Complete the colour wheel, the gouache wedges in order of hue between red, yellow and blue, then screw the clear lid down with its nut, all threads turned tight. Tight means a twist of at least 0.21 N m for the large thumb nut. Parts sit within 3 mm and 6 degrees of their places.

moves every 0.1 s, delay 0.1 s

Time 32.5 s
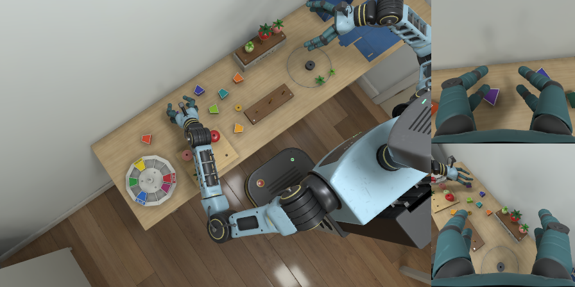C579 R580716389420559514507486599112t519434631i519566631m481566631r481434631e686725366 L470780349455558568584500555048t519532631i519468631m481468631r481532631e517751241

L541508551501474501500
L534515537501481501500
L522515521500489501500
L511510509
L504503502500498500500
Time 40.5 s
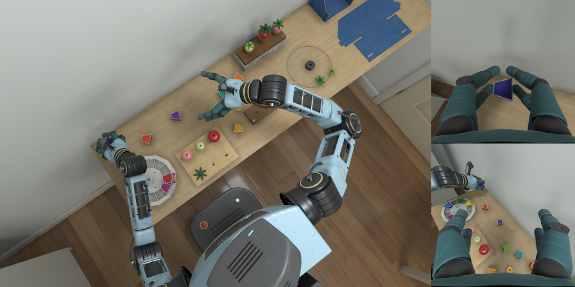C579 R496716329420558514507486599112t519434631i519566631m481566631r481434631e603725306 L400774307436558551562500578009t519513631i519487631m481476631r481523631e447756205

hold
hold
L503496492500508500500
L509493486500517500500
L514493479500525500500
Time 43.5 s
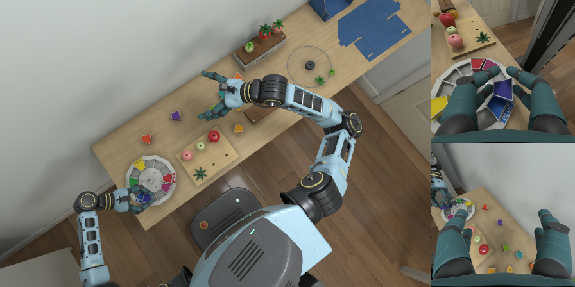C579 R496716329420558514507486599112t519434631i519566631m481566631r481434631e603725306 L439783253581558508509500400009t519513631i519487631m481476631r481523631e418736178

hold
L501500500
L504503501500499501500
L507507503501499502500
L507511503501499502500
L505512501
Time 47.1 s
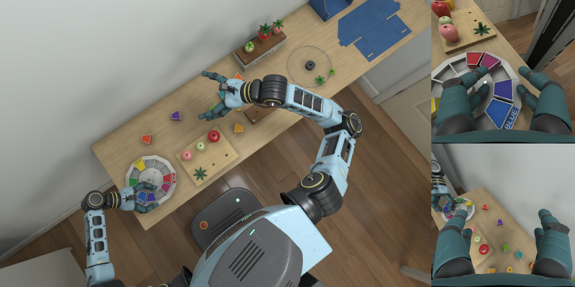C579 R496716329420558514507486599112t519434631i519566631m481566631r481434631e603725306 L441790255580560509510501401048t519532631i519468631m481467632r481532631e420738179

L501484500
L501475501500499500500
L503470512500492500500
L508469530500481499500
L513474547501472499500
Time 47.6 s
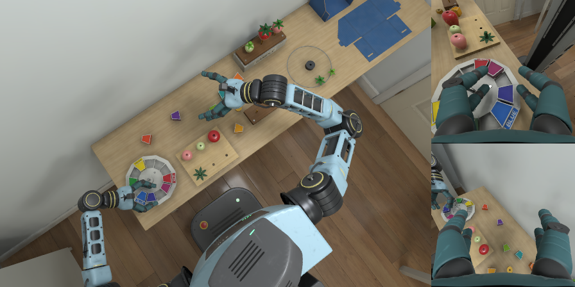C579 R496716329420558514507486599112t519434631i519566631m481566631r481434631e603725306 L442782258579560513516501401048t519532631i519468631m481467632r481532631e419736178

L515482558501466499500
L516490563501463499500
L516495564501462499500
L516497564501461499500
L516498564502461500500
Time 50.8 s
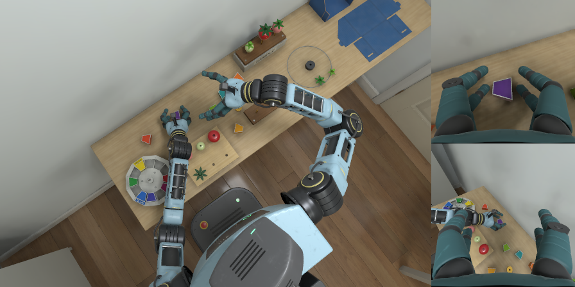C579 R496716329420558514507486599112t519434631i519566631m481566631r481434631e602725306 L461793339483557580598500520047t519532631i519468631m481468632r481532631e464755219

Lt500495500i500506500m500506500r500494500
Lt500495500i500506500m500505500r500494500
Lt500495499i500507498m500508498r500492498
Lt500486496i500521493m500522493r500479493
Lt500499500i500501500m500502500r500499500
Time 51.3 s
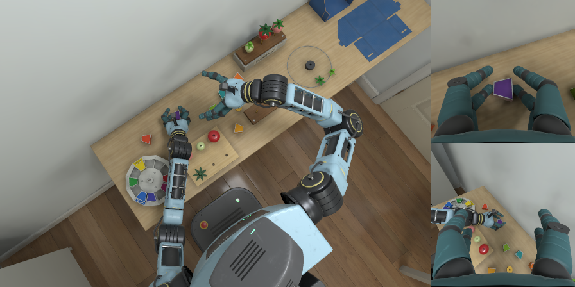C579 R496716329420558514507486599112t519434631i519566631m481566631r481434631e602725306 L461793339483557580598500520029t519523631i519478631m481476631r481523631e464755219

Li500497501m500501500r500499500
hold
L500497498
L500488498
L499477495500501500500
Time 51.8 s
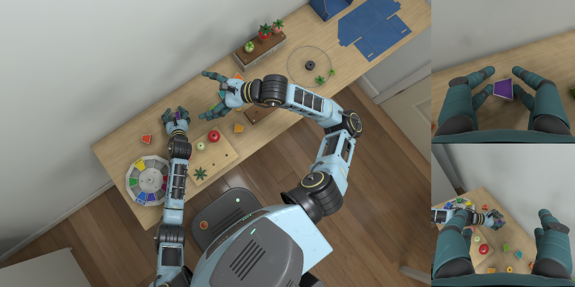C579 R496716329420558514507486599112t519434631i519566631m481566631r481434631e602725306 L461792339483557580598500520028t519522631i519478631m481476632r481524631e464755218

L495468480500507500500r500497500
L493465462500515500500m500503499e459506464
L490471443500523500500
L490481432500529500500r500497499
L490490426500531500500m500503499
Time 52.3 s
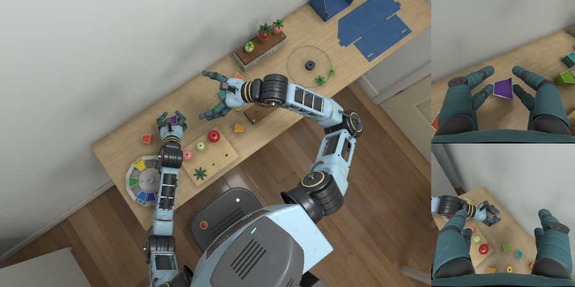C579 R496716329420558514507486599112t519434631i519566631m481566631r481434631e602725306 L459780326498557582600500502028t519522631i519478631m481476631r481524632e447757202

L490495424500532500500r500496499
L489497424500532499500m500504499r500496499
L488499423499532499500
L487500424499532499500
L486500424499532499500
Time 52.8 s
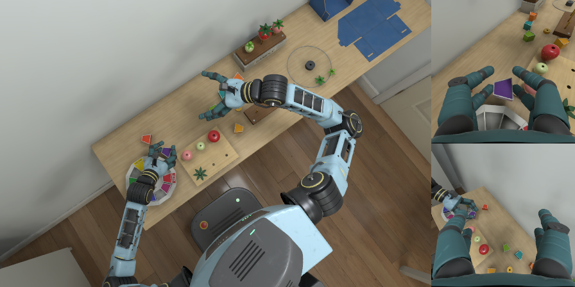C579 R496716329420558514507486599112t519434631i519566631m481566631r481434631e603725306 L454778292536558573590501456029t519522631i519478631m481476631r481524631e421739174

L487500426500531499500r500495499
L488501429501530499500m500505498
L491507442501525499500
L493512457500519499500
L496511476500511499500m500505499r500495498
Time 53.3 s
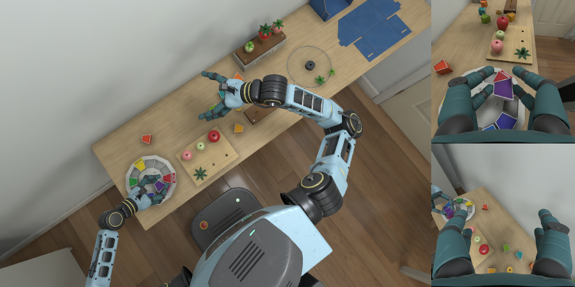C579 R496716329420558514507486599112t519434631i519566631m481566631r481434631e603725306 L449780262563558552563501423029t519522631i519478631m481477631r481523631e417725160

L498506489
L500502496500502500500
Lr500494498
Lr500494499
Lm500506499
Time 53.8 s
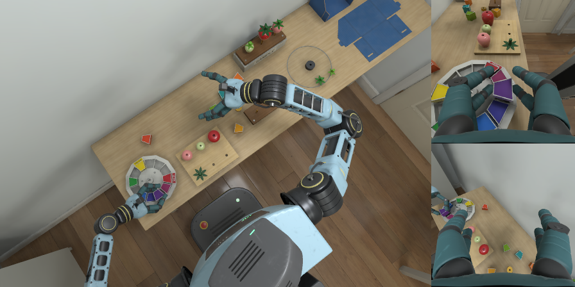C579 R496716329420558514507486599112t519434631i519566631m481566631r481434631e602725306 L449782258567557548558500418029t519522631i519478631m481476631r481523631e417725159

L500502500
L500507501499500502500
L501511502498501502500m500507499
L501512501
L501512500499500501500
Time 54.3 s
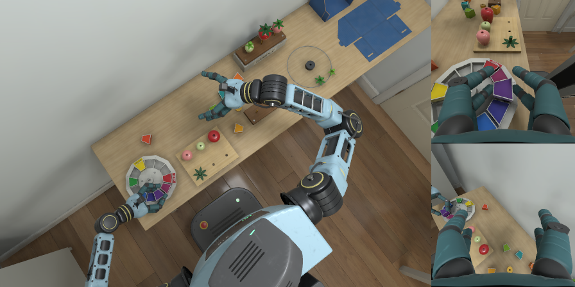C579 R496716329420558514507486599112t519434631i519566631m481566631r481434631e602725306 L449785258566559546557500418029t519522631i519478631m481477631r481523631e418727161

L500511499m500507499
L500510499
L500509499r500493499
L501507500
L501504500
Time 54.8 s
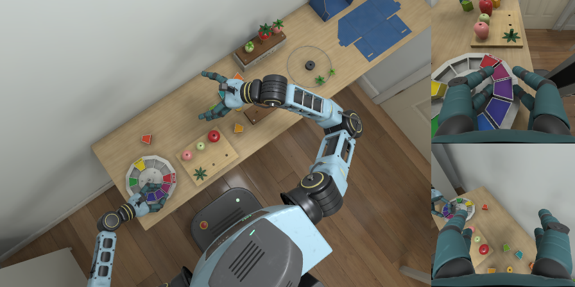C579 R496716329420558514507486599112t519434631i519566631m481566631r481434631e602725306 L449790258566559546557500418029t519522631i519478631m481477632r481523631e418729162

Lr500493498
L500500499
Lm500507498
hold
Lt500510500i500490500m500497499r500503499
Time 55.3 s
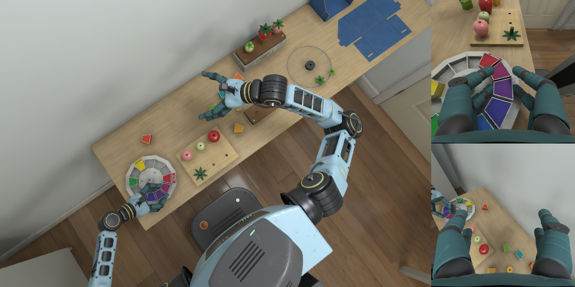C579 R496716329420558514507486599112t519434631i519566631m481566631r481434631e602725306 L449791258566560546557500418029t519522631i519478631m481477632r481523631e419730162

Lm500495498r500504498
Lm500494499r500506499
Lt500503500m500494499r500506499
Lm500495501r500505501
Lm500496501r500504501
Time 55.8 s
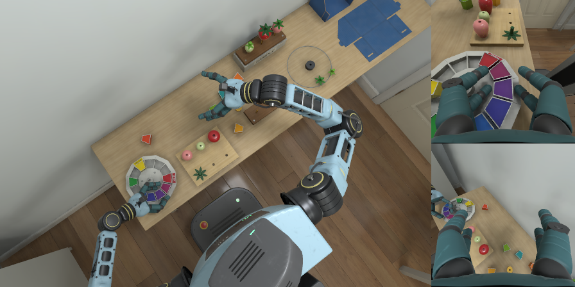C579 R496716329420558514507486599112t519434631i519566631m481566631r481434631e602725306 L449791258566560546557500418048t519532631i519468631m481470630r481530630e419730162

L501498499
L501493499
L501486500
L500476501
L497470510501496500500
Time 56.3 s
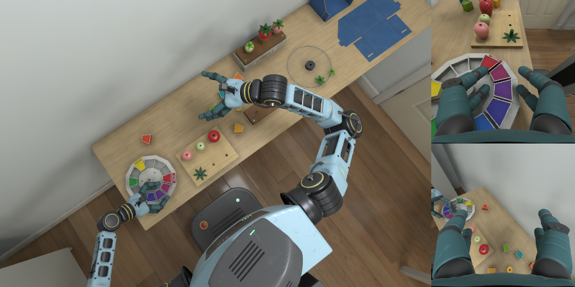C579 R496716329420558514507486599112t519434631i519566631m481566631r481434631e602725306 L449788259566560546557500418048t519532631i519468631m481468631r481532631e418729162

L491469529501487500500
L485473549501478500500
L481480565501472499500
L479489571501468499500
L479495574502467499500
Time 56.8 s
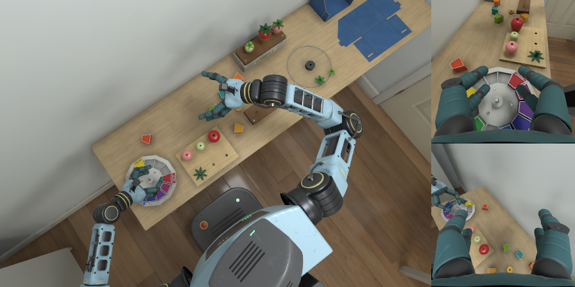C579 R496716329420558514507486599112t519434631i519566631m481566631r481434631e602725306 L442777280549559564580500440048t519532631i519468631m481468631r481532631e417731169

L478500574502466500500
L479505574502467500500
L481512567502469501500
L486523550502477501500
L491527530501485501500
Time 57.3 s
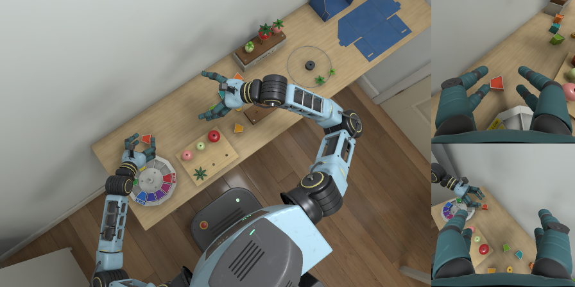C579 R496716329420558514507486599112t519434631i519566631m481566631r481434631e602725306 L433780311516558580598500481048t519532631i519468631m481468631r481532631e423743190

L496520513
L499510503
hold
hold
L500500499500499500500
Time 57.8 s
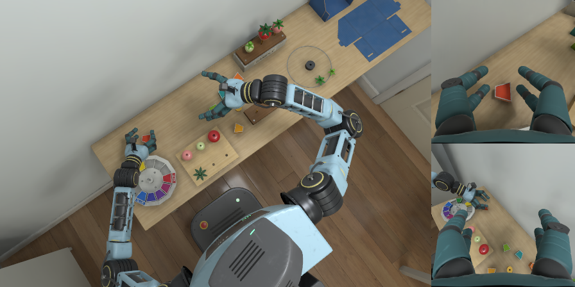C579 R496716329420558514507486599112t519434631i519566631m481566631r481434631e603725306 L432785315511558581599500487048t519532631i519468631m481468631r481532631e427745194

hold
hold
hold
L501507500
L501514500
L501518500
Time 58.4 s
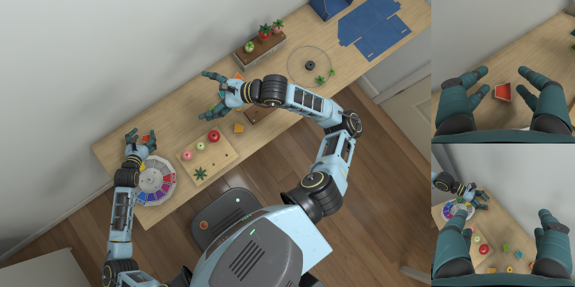C579 R496716329420558514507486599112t519434631i519566631m481566631r481434631e603725306 L432787315510558581599500488048t519532631i519468631m481468631r481532631e428746194

L501516499
L500511499
hold
hold
hold
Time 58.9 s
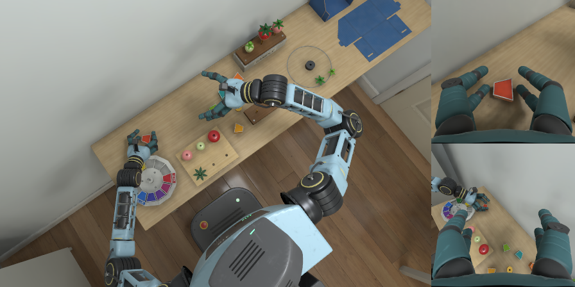C579 R496716329420558514507486599112t519434631i519566631m481566631r481434631e603725306 L432792315510558581599500488048t519532631i519468631m481468631r481532631e429747195

Lt500495500i500505500m500505500r500495500
hold
Lt500495500m500505500r500495500
Lt500495500i500505500m500505500r500495500
Lt500495500i500505500m500505500r500495500
Lr500495500
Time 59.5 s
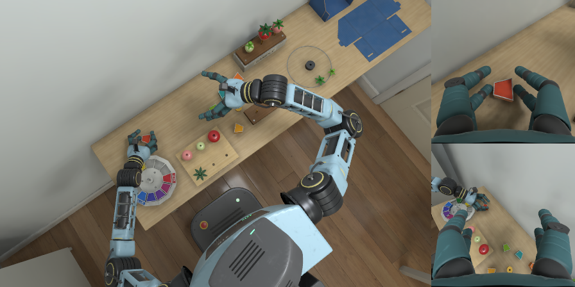C579 R496716329420558514507486599112t519434631i519566631m481566631r481434631e603725306 L432792315510558581599500488034t519525631i519474631m481475631r481526631e429747195

Lt500493498i500511497m500512497r500489497
Lt500485495i500522492m500523491r500477492
Lt500501500i500500501m500501500r500499500
Li500494502
L501498498501499500500
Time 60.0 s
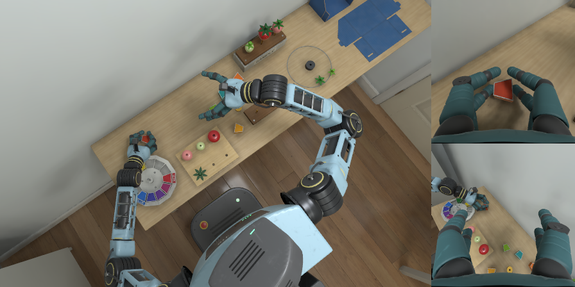C579 R496716329420558514507486599112t519434631i519566631m481566631r481434631e603725306 L432792315510558581599500488019t519519630i519484629m481476631r481524631e429747195

L501489498
L504479495500497500500m500502500r500498500
L512473482500490500500
L522472468500480500500m500503499
L528478455500471500500r500497499
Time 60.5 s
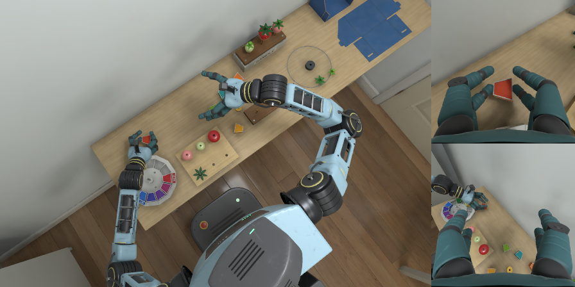C579 R496716329420558514507486599112t519434631i519566631m481566631r481434631e603725306 L436785310502558582600500498029t519523631i519478631m481476632r481524632e433751188

L530485449501465501500e566534461
L531492446501463501500m500503499e576529465
L530497447501463500500r500497499e579520470
L526501455501469500500m500504499r500496499
L520503465501476500500
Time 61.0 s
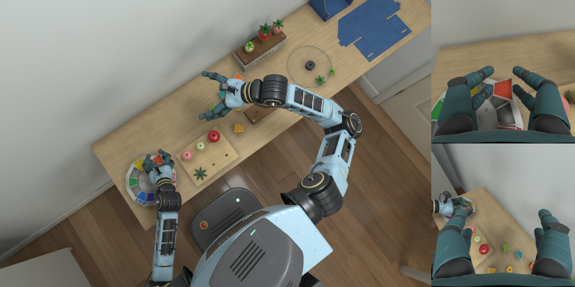C579 R496716329420558514507486599112t519434631i519566631m481566631r481434631e602725306 L447781289465557574590500543030t519523631i519477631m481476631r481524631e456761174

L512504479500485501500
L506502490
L502501496m500504499
Lm500505499r500495499
hold
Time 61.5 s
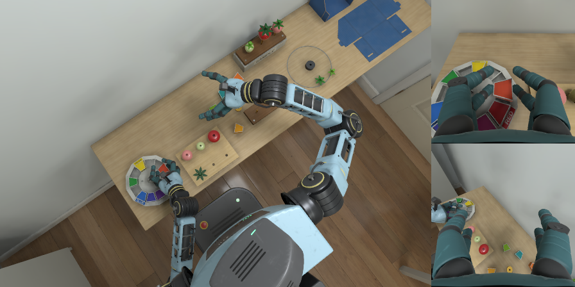C579 R496716329420558514507486599112t519434631i519566631m481566631r481434631e602725306 L450782282452557567581501558030t519523631i519477631m481477631r481523631e471762170

L500501499
L500505499499501499500
L500510499498501498500m500505499
L500512499
L500513499m500506499r500494499
L500511498
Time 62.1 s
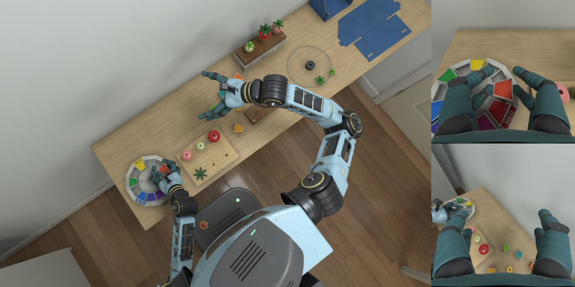C579 R496716329420558514507486599112t519434631i519566631m481566631r481434631e602725306 L450785282453559566582500557030t519523631i519477631m481477631r481523631e471762170

L500510498
L500509499
L500508499
hold
Lm500506499
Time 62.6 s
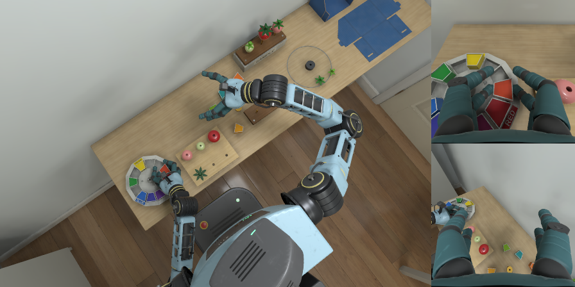C579 R496716329420558514507486599112t519434631i519566631m481566631r481434631e602725306 L450790282454559566582500557030t519523631i519477631m481477631r481523631e471762169

hold
Lr500493499
Lm500507499
R499499498499500501500t500506500i500494500m500494500r500506500 Lt500506500i500493500m500500499r500500499
R496497494492501504500t500512500i500488500m500488500r500512500 Lt500514500i500486500m500490499r500511499
R493495490483502507500t500512500 Li500486500m500487499r500513499
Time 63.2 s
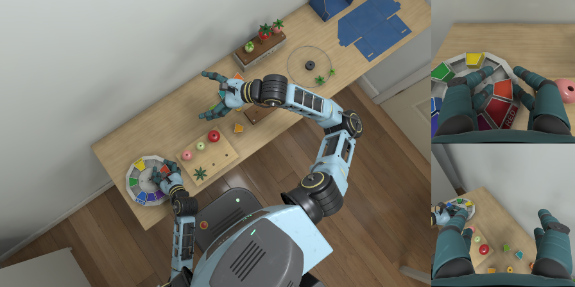C579 R496715329419557513508489599105t519440632i519561632m481561632r481439632e602725306 L450790282454559566582500557039t519528631i519473631m481475631r481525631e471762169

R489491486472504512500t500511500i500489500m500489500r500511500 L499496499m500487499r500513499
R486488484462505515500t500511500i500489500m500489500r500511500 L499490499m500492500r500508500e496500501
R485482484454506517500t500511500i500489500m500489500r500511500 L499480499r500504500e495501502
R486477486449506517500t500511500i500489500m500489500r500511500 L499469499e496501505
R488473490446506517500t500511500i500489500m500489500r500510500 L497455499e497502509
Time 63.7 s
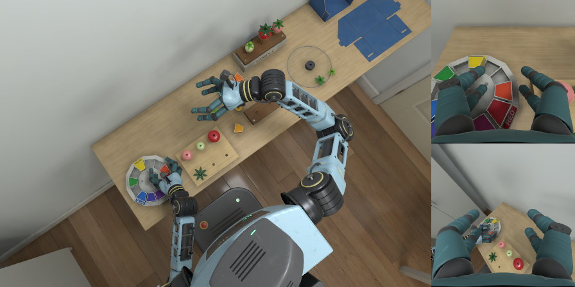C579 R490709323408539491511547588072t519457631i519545632m481545632r481455632e597733304 L450784282454559566582500557058t519537631i519463631m481463631r481537631e470762170

R491470495445506517500t500511500i500489500m500489500r500511500 L495443500e496503516
R494468501444506516500t500504500i500490500m500490500r500510500 L489435501e494504524
R497468507444505515500t500504500i500496500m500496500r500504500 L482430501e491504534
R499469513444503514500t500501499 L474430501e487503541
R502470518444502514500t500508498i500491498m500491498r500509498 L468432501e483500546
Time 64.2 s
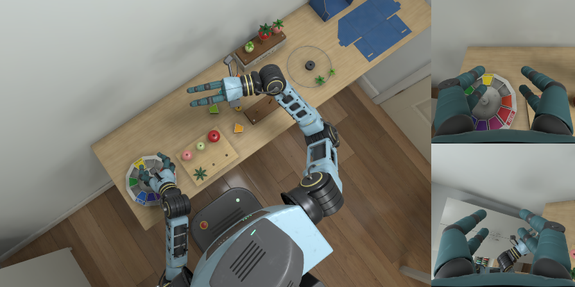C579 R487695324402501482497598521052t519466631i519534632m481534632r481465632e590742300 L444756283454559566582500557058t519537631i519463631m481463631r481537631e467763181

R505472523443501514500t500501499i500498499m500498499r500501499 L460436499e478496547
R507475528443501514500t500507499i500488498m500488498r500512498 L453441496e473492545
R509480532443500514500t500498501i500502500m500502500r500499500 L447448490e470490537
R511483536444499514500t500498501 L443455483501500501500e469488527
R514488540444498515500i500505501m500505501 L441463473e471489514
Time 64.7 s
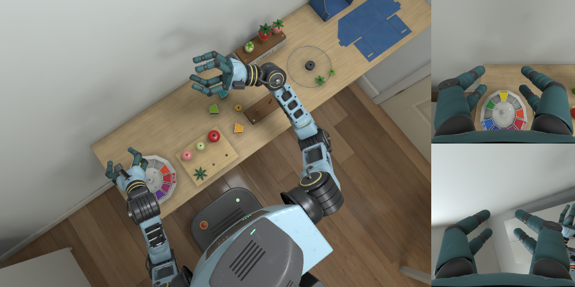C579 R490683338405468497476576439043t519470631i519529630m481529630r481471630e586746296 L423731281454559566582500557058t519537631i519463631m481463631r481537631e456760199

R515494542444498516500 L442470463e473491502
R517501544444498517500 L447478452501499501500e479495491
R518506545444497518500 L453485445501499501500e485498484
R520514546445497519500 L464492446501499501500e492501481
R521520546445497520500 L474496453
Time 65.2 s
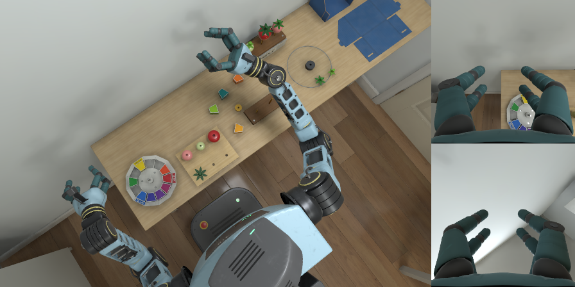C579 R498684358416454528471496405047t519468631i519532631m481532631r481469631e589747294 L400722262454558568583499556058t519537631i519463631m481463631r481537631e447758196

R522528545445497521500 L486499470
R522534544446498522500 L494500485
R523541541446498523500
R522547538447499523500
R522553533447500524500
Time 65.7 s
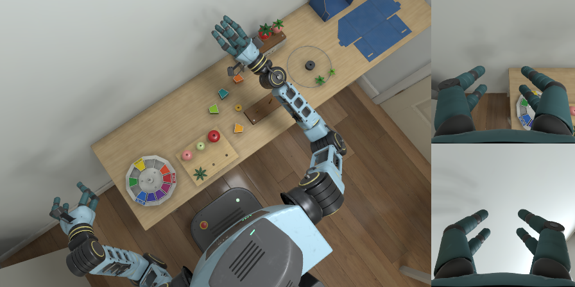C579 R509700379429463561491420441048t519468631i519532631m481532631r481469631e599743293 L396722254453557567582500557058t519537631i519463631m481463631r481537631e447758194

R522557528447501525500
R521563522448502526500
R520566517448503527500
R518569511449504528500e509497495
R517571505449505528500e509496496
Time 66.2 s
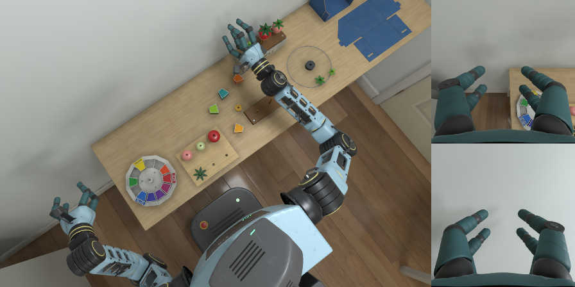C579 R518728389440494580530406515048t519468631i519532631m481532631r481469631e605741291 L396722254453557567582500557058t519537631i519463631m481463631r481537631e447758194

R516572498449506528500e508498494
R515573492449508528500e507500494
R513575486450509527500
R511574481451510527500
R509569478456510524500
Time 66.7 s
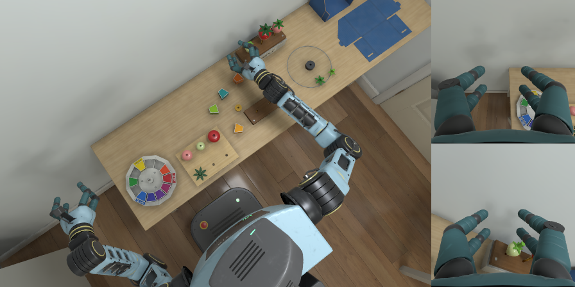C579 R524762386444530577567462563048t519468631i519532631m481532631r481469631e608741288 L397722254453558567582500557058t519537631i519463631m481463631r481537631e447758194

R506562478463509520500
R504551484476506513500
R502540490487503506500
R501524496495501502500
R500511498
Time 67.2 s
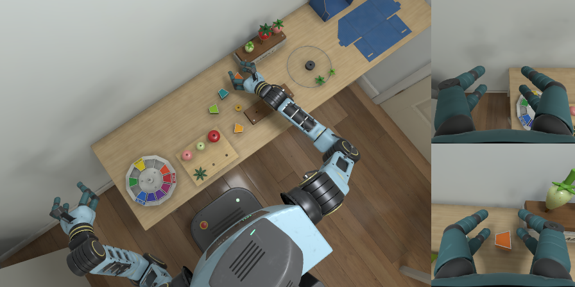C579 R526785380443545569577500564048t519468631i519532631m481532631r481469631e607744285 L397722254453558567582500557058t519537631i519463631m481463631r481537631e447758194

hold
hold
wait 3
R501498499
hold
hold
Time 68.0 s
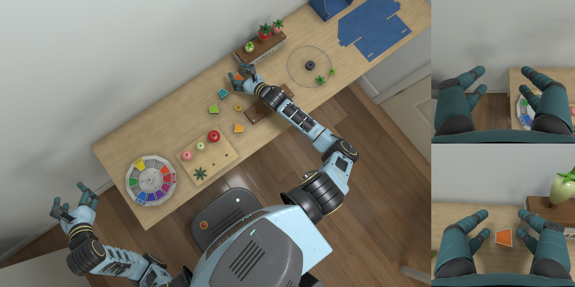C579 R526785380443546568577500564048t519468631i519532631m481532631r481469631e606744285 L396722254453558567582500557058t519537631i519463631m481463631r481537631e447758194

hold
R500506499
R500514499
R501518499
R500517499500501501500
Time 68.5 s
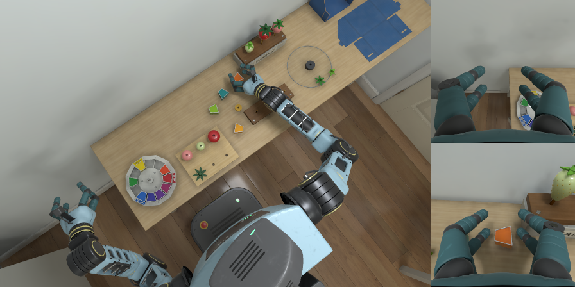C579 R526789380443546568577500564048t519468631i519532631m481532631r481469631e605745285 L397722254453558567582500557058t519537631i519463631m481463631r481537631e447758194

R500511499
hold
hold
hold
Rt500505500i500495500m500495500r500504500
hold
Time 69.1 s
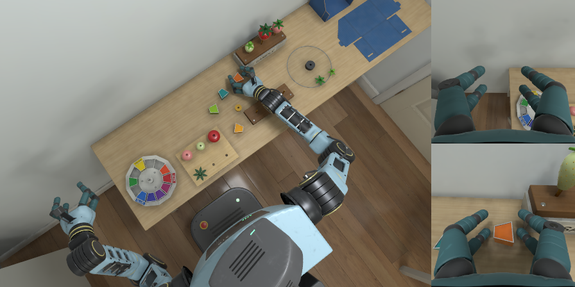C579 R526792380443545569577500563047t519468631i519532631m481532631r481469631e604746284 L397722254453558567582500557058t519537631i519463631m481463631r481537631e447758194

Rt500505500i500495500m500495500r500504500
Rt500505500i500495500m500495500r500504500
Rt500505500i500495500m500495500r500504500
Rr500504500
Ri500496499m500496499
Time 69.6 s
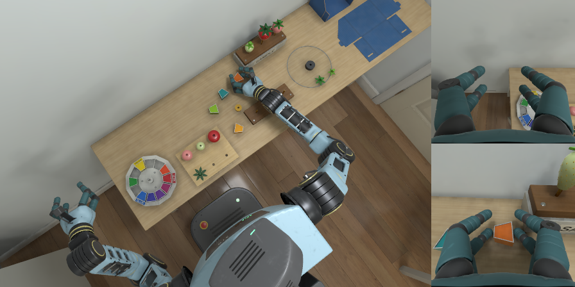C579 R526792380443545569577500563032t519476631i519525631m481525631r481474631e604746284 L397722254453558567582500557058t519537631i519463631m481463631r481537631e447758194

Rt500509497i500486496m500486496r500513497
Rt500501500i500499500m500499500r500502500
Rt500499500m500499500r500502500
R501497499
R500488499m500499500r500503500
